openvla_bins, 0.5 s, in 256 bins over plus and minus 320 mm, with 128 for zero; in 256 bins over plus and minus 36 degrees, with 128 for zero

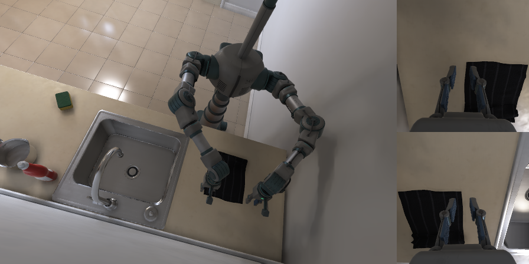R 39 277 978, -19 57 80, -97 -23 -7, 30. L 261 340 990, -22 61 76, -96 -25 -7, 30. Base. Camera 1076, 17 -41 -90

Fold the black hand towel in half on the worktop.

131 129 128 128 128 128 79 131 129 128 128 128 128 79 128 126 128
